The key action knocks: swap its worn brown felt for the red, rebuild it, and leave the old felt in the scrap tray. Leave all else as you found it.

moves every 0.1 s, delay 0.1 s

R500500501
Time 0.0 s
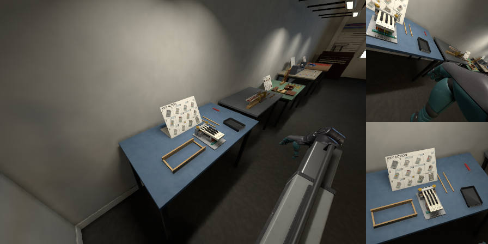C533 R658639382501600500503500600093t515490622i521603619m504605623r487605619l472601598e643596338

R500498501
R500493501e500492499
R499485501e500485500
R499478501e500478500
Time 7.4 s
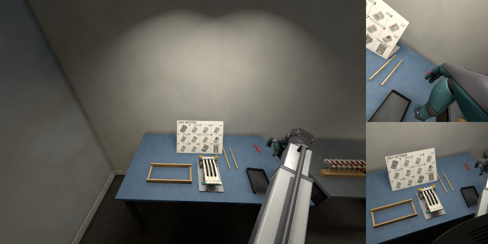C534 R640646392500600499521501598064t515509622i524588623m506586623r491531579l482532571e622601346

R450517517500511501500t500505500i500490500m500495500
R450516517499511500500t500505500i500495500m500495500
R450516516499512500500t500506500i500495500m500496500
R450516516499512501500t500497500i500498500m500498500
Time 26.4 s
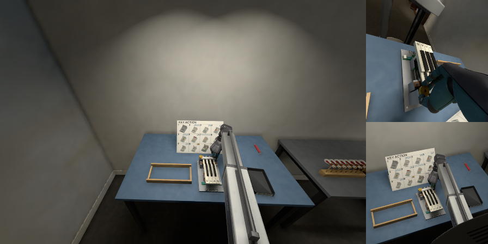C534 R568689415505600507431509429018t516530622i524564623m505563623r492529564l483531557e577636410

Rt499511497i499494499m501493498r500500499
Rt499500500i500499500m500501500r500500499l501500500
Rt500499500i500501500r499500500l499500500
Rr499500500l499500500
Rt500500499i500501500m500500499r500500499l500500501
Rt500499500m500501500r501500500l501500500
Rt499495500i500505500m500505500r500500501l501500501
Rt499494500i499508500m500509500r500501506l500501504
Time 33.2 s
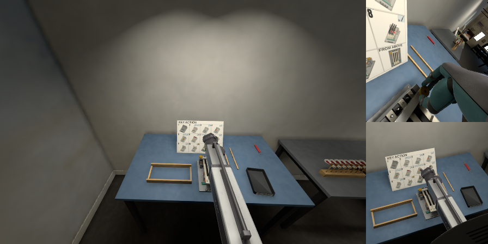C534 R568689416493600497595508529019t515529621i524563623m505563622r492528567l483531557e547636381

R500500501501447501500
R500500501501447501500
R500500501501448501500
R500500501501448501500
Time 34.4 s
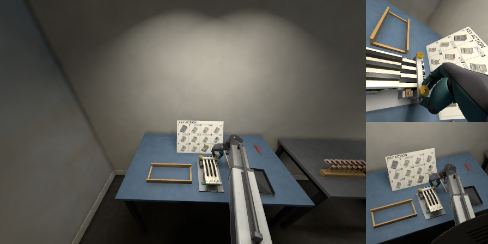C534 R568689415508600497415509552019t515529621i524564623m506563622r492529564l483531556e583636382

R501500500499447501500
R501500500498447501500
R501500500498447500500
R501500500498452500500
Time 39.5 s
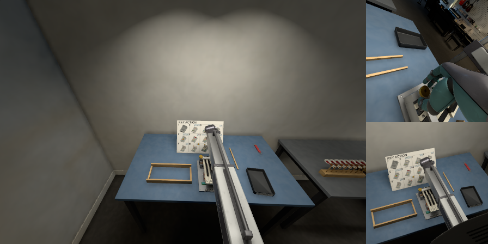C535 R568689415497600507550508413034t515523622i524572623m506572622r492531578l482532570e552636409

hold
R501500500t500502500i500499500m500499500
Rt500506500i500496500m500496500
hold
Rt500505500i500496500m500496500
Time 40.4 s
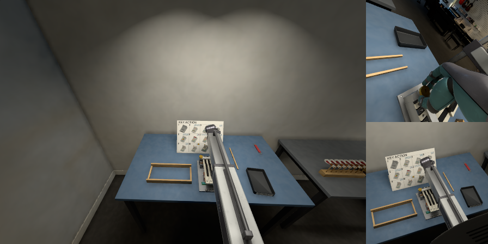C535 R568689415496600507549508413024t515527622i524566623m506566623r492531578l482532570e553636409

Ri500495499m500501500
Rt500505499i500498500m500498499
Rt501514496i499495499m500494497r500499497l501500498
Rt501518494i499493498m500492497r500499496l501499496
R500500501500498500500t501516495i498492498r500499496l502499496
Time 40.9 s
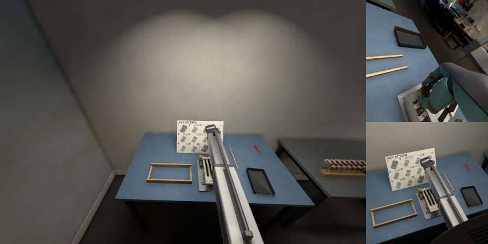C534 R568689415496600507549508413021t515528622i524563623m506564623r492531578l482532570e553636409

R501500500500489500500i499491498m499491497r500499496l502499496
R501500500500478500500r500499496l502500496
R501500500500464500500r500499496l501499496
R501500501501454500500t501518494i498491498r500499496l501499496
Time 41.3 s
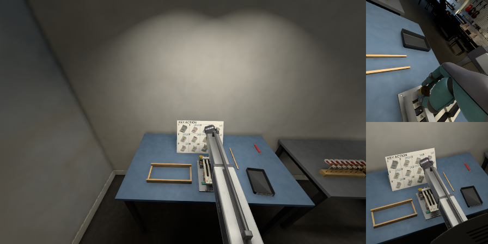C535 R568689415495600506562508422019t516529622i524562623m506564623r492530573l484531564e551636407

R501500501501448500500t501520492i498490497m500490496r500499496l500499496
R500500501500447500500t501523492i498489497m500489496r500499496
R500500501500447500500r500499496
R500500501501447500500r500499496l500501499
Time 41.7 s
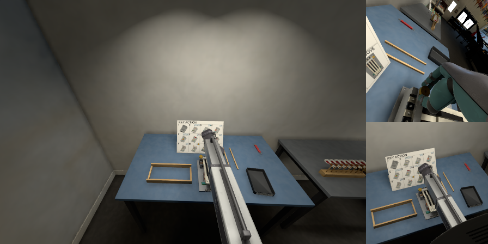C534 R569689415492600500598508481019t516529622i524562623m506563622r492529569l484530559e545636392

R500500500501447500500r500500496l500501499
R500500500501447500500
R501500500501447501500
R501500500501447501500
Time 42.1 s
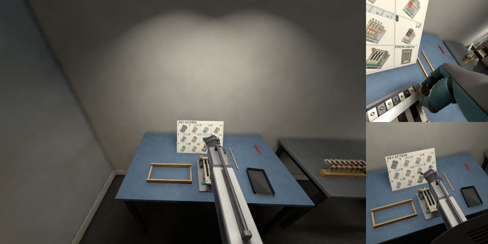C534 R568689416494600494583508555019t516529622i524562623m506563623r492528566l483531557e550636375

R501501500501447501500t500522491r499501498l501500500
R501501500501447501500
R501500500501448501500
R501500500501447502500
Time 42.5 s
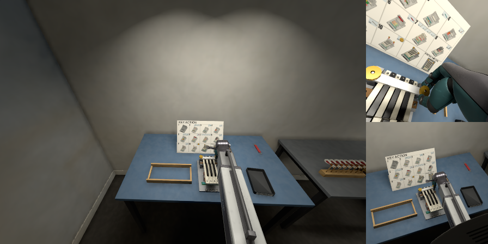C534 R568689416500600492522508597019t516529622i524562623m506563623r492529565l483531557e563636368

R501500500500447502500
R501500500500447501500
R501500500500447501500
R501500500500447501500
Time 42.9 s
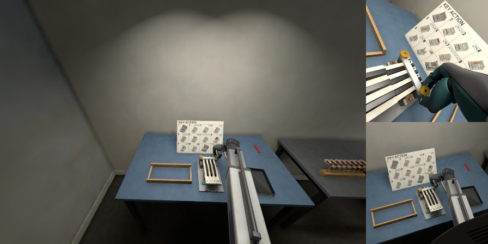C534 R568689415506600494449508585019t516530622i524562623m506564623r492529565l483531557e577636373

R501500501499447501500
R501500501499447501500
R501500501499446501500
R501500500499447501500
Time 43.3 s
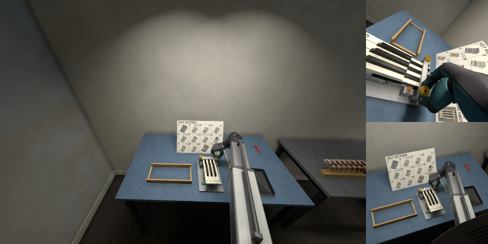C534 R568689415509600500404509526019t516529622i524562623m506564623r492529565l483531557e585636388

R501500500498447500500
R501500500498449500500
R501500501498457500500
R501500501499469500500
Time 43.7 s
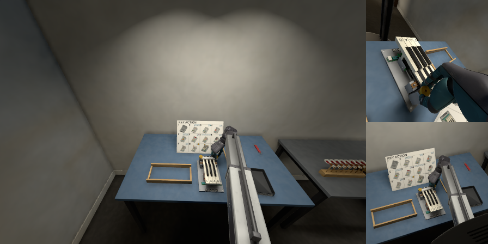C534 R568689415507600505413509452018t515530622i524562623m506564623r492529565l483531557e582636405

R500499501499483500500t501520492m499487494r500500498
R500498501
R500498501
R500498501
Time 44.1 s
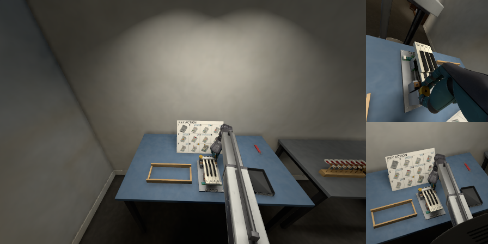C534 R568689415505600506430508429018t515530622i524562623m506564623r492529565l483531557e578636410

Rt501517494i498490498m500489496
R500499501500500500500t502520493i498489497m500488495
hold
hold
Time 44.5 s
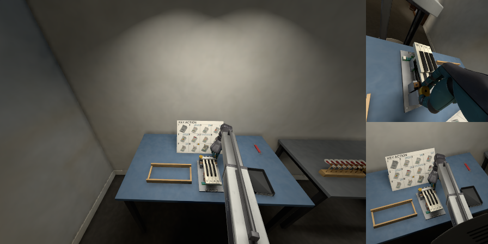C534 R568688415506600506430508429019t515530622i524562623m506564623r492529564l483531557e578636410

hold
R500493500500503500500
R502486499500506500500
R510484493500508500500
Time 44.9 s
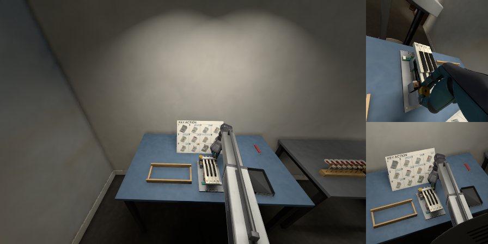C534 R568688415506600506429508430019t515529622i524562623m506564623r492529564l483531557e578635410

R520486486500510500500t501514495i498493498m500491496
R530491477500511500500
R538497471500511500500
R541500469500511500500t502517494i499491498
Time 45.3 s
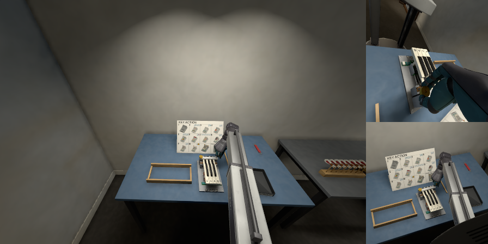C535 R575682409507600505420508440019t515529622i523562623m506564623r492529564l483531556e586630402

R540503470499511500500t502520494i499490498m500490496
R532515475499509500500t502522492i498489497m500488495l500500501
R523530482499506500500
R513542491t503522492
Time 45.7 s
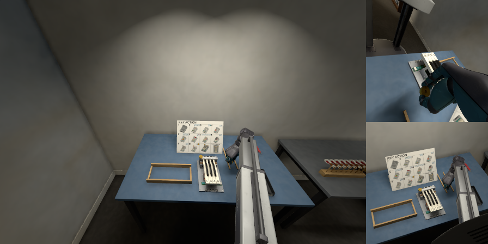C534 R591684397507600504412508453019t514529622i524561623m507564623r492529564l483531556e601632388

R505547497
R500543500
R500535500
R500524500
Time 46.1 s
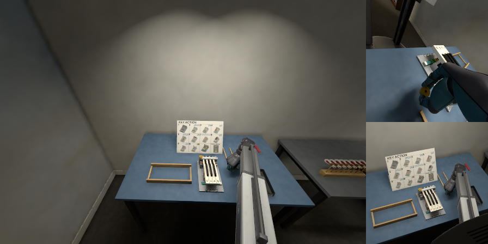C534 R594703394507600503411507455019t514529622i523561623m507564623r492529564l483531557e605648386

R500515500
R500506501
R500502501t503515495i499493498m499492496l501500500
hold
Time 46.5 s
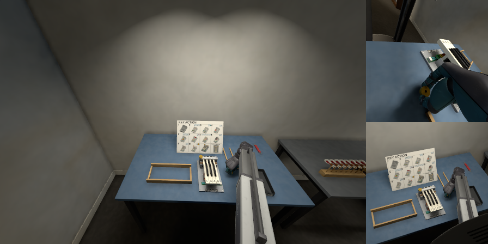C534 R594710394507600503411508455019t514529622i523561623m507564623r492529564l483531557e605654386

Rm499492497
hold
hold
R500504500
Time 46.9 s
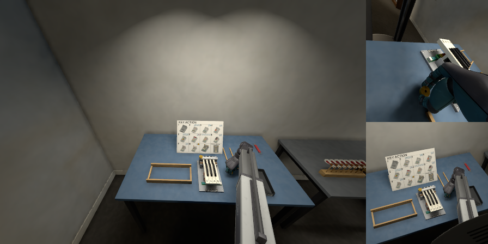C534 R594710394507600503411508455019t516529622i523562623m506564622r492529564l483530556e605654386

R500508500
R500508500
R500506501
hold
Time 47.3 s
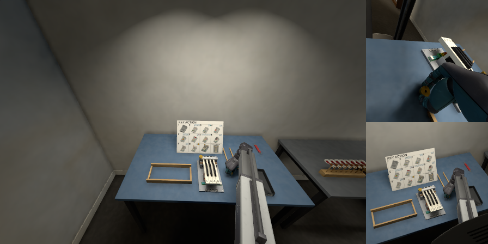C534 R594713394507600503411508455019t516529622i523562623m506564623r492529564l483530556e604656386

hold
Rt500515495
hold
Rt500511497i499494499m500494498
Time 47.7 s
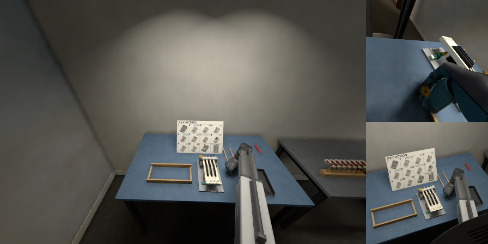C534 R594713394507600503411508455019t516529622i523562623m506564623r492529564l483530556e604657386

R500501500t501504499i500498500m500498499r500500499
Rt501500500i500501500m500500499r500500499
Rt501499500m500501500r499500500
Ri500501500r499500500
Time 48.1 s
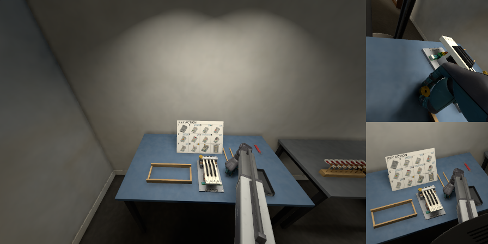C534 R594714394507600503411508455021t515528622i524563623m506565623r492529564l483531556e604657386

Rt500499500i500501500m500501500r499500500
Rt500497500i500503500m500503500r500500499
Rt500493500i500508500m500507500r500500503l500500503
Rt500495500r500501507l500500508
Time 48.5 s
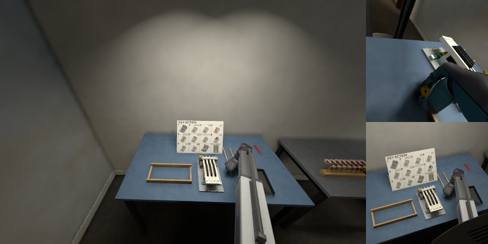C534 R594714394507600503411508455025t515526622i524565623m506566623r492529564l483530556e604657386

Rt500498500i500506500r500501506l500500507
Rl500501509
R501499501r500501503
R500491501r499501503l500501505
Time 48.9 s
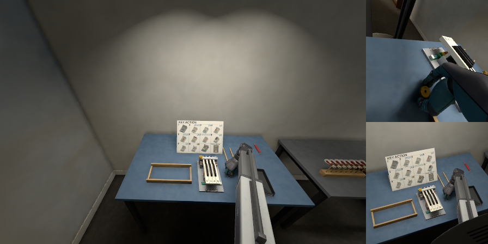C534 R594714394507600503411508455036t515522622i524572623m506573623r492529571l482530564e604657386

R500480500r499501503l500502504
R500466500r499501503l500501502
R500456501r500501503l500501502
R500448501500501500500l501501502
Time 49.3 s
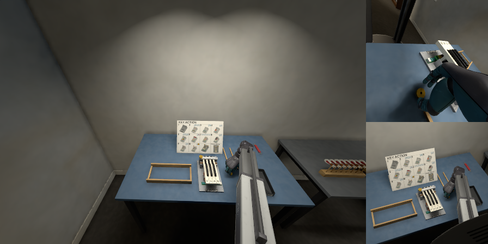C534 R594706394507600504411508455036t515522622i524573623m506573623r491531576l482532569e604650386

R498448501500505500500
R491461504500520500500
R484478507500536500500
R481491509500545500500
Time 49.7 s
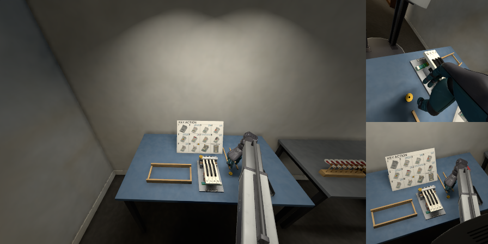C534 R593686395508600503406509466036t515522622i524573623m506573623r491532578l482532570e604633383

R480497509500547500500
R479500509500547501500
R478500509501548501500
R479500509501548500500
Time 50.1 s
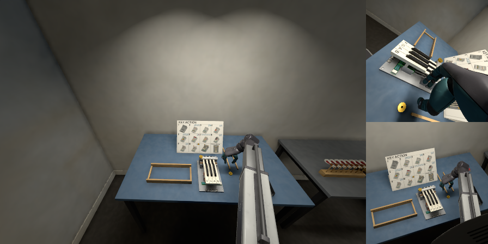C534 R585683398508600497405509530036t515522622i524573623m506573623r491532578l482532570e598631372

R479500509501548500500
R479501509501548500500
R479501509501547500500
R479500509501548499500
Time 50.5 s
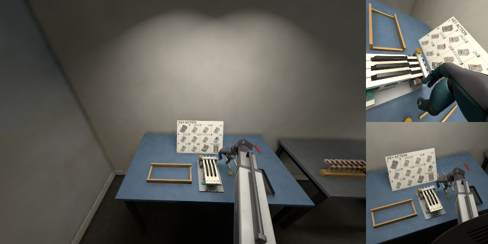C534 R576683401505600492446509584036t515522622i524573623m506573623r491532578l482532570e584631361

R479500509501548499500
R479500509501548499500
R479500509501548499500
R479500509501547499500
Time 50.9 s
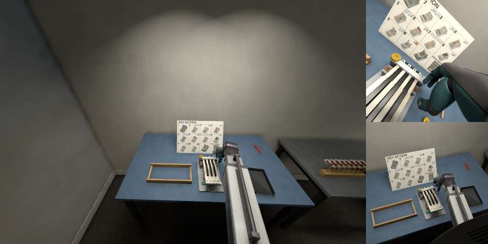C534 R567683405499600491512509599036t515522622i524573623m506573623r491532578l482532570e564631357

R479500509501547499500
R480501510500548499500
R480501510500548499500
R479500509500548499500
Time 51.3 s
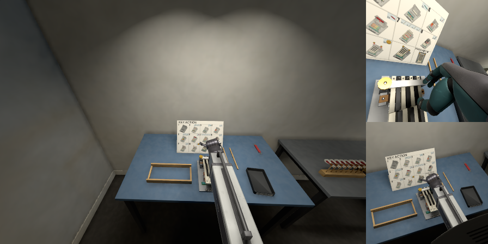C534 R558683408494600494572508569036t515522622i524573623m506573623r491532578l482532570e545631364

R479500509500548499500
R479500509499547500500
R479501509499547500500
R479501509499547500500
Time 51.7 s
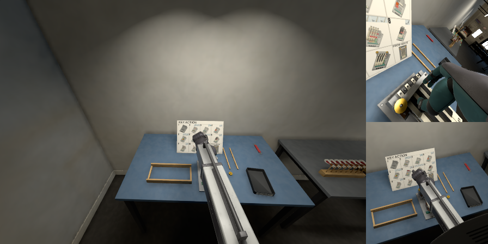C534 R550683411492600500599508507036t515522622i524573623m506573623r491532578l482532570e530631381

R480500509499547500500
R482500508499542500500
R485501506499536500500
R489504504499525500500
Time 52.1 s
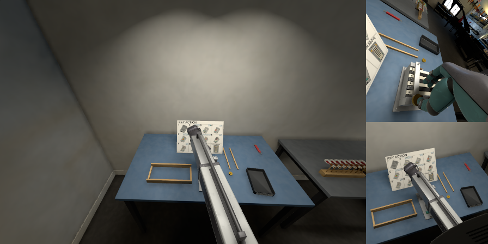C534 R540683410494600505584508446036t515522622i524573623m506573623r491532578l482532570e522631395

R494505503499514500500
R498504502
hold
hold
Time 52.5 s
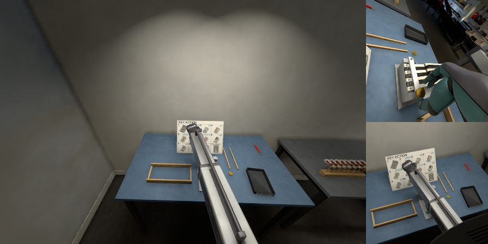C535 R538685416495600506568508427036t515522622i524573623m506573623r491532578l482532570e523632406

hold
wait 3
R501505500500503500500
R501509500500504500500
R501511500500503501500
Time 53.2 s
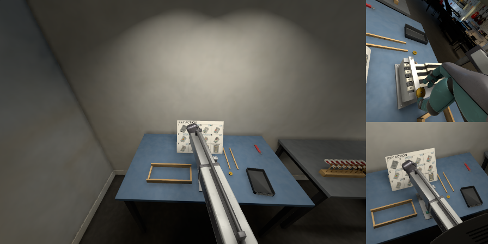C534 R538685416495600506567508426036t515522622i524573623m506573623r491532578l482532570e523633407

R501510500
R501506500500500500500
hold
hold
